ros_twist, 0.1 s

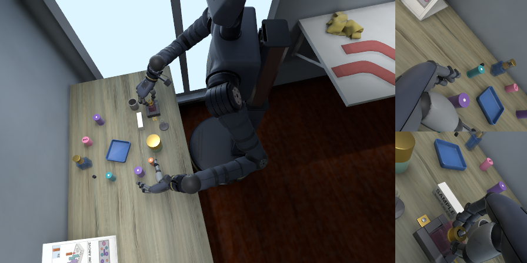R 425 25 90, -1 0 -100, 76 65 0, 19, tips 13 29 124, 24 62 126, 6 63 125, -10 41 57, -21 41 52. L 373 417 147, 64 -70 -32, -58 -71 40, 96, tips 15 12 123, 21 -106 124, 4 -106 125, -13 -107 122, -28 -104 102. Base. Camera 120 673 1107, 5 -43 -90, -100 -4 -3

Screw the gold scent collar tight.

right_twist: {linear: {x: 0.001, y: -0.005, z: 0.003}, angular: {x: 0.03, y: 0.01, z: -1.40}}
right_gripper: {position: 0.004}
right_thumb: {thumb_x: -0.006, thumb_y: -0.023, thumb_z: 0.006}
right_index: {index_x: 0.007, index_y: 0.019, index_z: 0.004}
right_middle: {middle_x: 0.000, middle_y: 0.000, middle_z: 0.000}
right_ring: {ring_x: 0.000, ring_y: 0.000, ring_z: 0.000}
right_little: {little_x: 0.000, little_y: 0.000, little_z: 0.000}
left_twist: {linear: {x: 0.000, y: 0.000, z: 0.000}, angular: {x: 0.00, y: 0.00, z: 0.00}}
left_gripper: {position: 0.096}
left_thumb: {thumb_x: 0.000, thumb_y: 0.000, thumb_z: 0.000}
left_index: {index_x: 0.000, index_y: 0.000, index_z: 0.000}
left_middle: {middle_x: 0.000, middle_y: 0.000, middle_z: 0.000}
left_ring: {ring_x: 0.000, ring_y: 0.000, ring_z: 0.000}
left_little: {little_x: 0.000, little_y: 0.000, little_z: 0.000}
cmd_vel: {linear: {x: 0.000, y: 0.000}, angular: {z: 0.00}}
